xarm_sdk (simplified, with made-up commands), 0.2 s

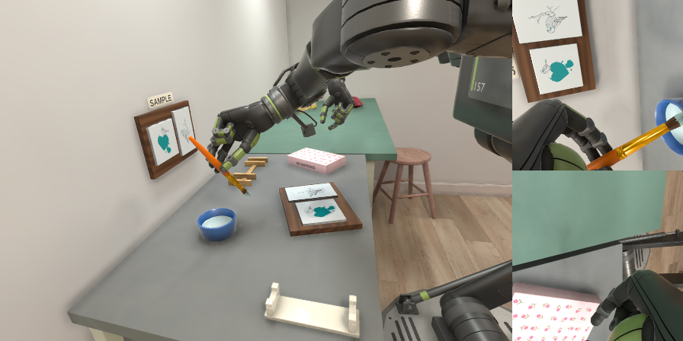R 362 -342 120, 50 64 -59, -71 -8 -70, 8, tips 15 30 125, 16 63 125, 7 44 75, -10 40 66, -22 39 59. L 597 81 155, 43 70 -58, -85 52 0, 8, tips 15 -35 125, 24 -57 126, 6 -58 125, -10 -43 56, -22 -42 51. Base. Camera 433 568 341, 18 -91 -38, -98 -15 -11
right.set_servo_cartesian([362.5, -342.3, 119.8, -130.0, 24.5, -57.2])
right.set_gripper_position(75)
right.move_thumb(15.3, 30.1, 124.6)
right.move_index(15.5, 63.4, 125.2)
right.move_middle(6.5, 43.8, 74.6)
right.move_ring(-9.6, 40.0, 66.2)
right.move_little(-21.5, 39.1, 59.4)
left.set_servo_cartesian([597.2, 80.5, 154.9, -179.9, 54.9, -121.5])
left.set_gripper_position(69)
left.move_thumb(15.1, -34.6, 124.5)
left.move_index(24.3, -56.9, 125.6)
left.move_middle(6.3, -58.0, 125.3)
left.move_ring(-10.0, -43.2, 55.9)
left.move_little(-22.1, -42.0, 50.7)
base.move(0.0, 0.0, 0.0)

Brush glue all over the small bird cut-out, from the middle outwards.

right.set_servo_cartesian([362.5, -342.4, 119.3, -130.0, 24.4, -57.2])
right.move_thumb(15.2, 30.5, 124.3)
right.move_index(15.4, 63.8, 125.2)
right.move_middle(6.5, 43.7, 74.6)
right.move_ring(-9.6, 40.1, 66.4)
right.move_little(-21.4, 39.1, 59.5)
left.set_servo_cartesian([551.1, 47.8, 153.7, -180.1, 54.9, -121.4])
left.set_gripper_position(0)
left.move_thumb(16.6, -51.6, 118.6)
left.move_index(21.7, -47.6, 121.6)
left.move_middle(5.7, -50.1, 121.4)
left.move_ring(-10.2, -43.0, 55.8)
left.move_little(-21.7, -42.1, 50.7)
